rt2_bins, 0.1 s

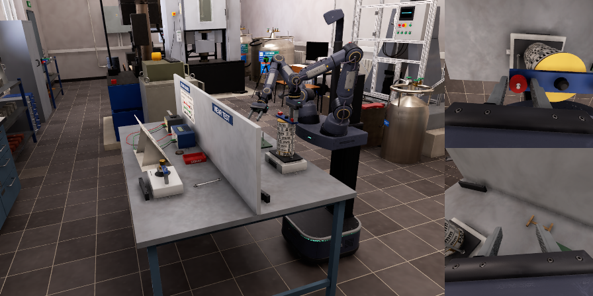R 470 -157 249, 67 47 -57, 57 -82 0, 59. L 371 181 320, 0 0 -100, -2 -100 0, 40. Base. Camera 1308 1755 848, -29 -89 -36, -95 32 -4

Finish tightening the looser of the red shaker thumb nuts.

0 128 128 128 128 128 128 117 127 129 138 129 127 128 70 128 128 128
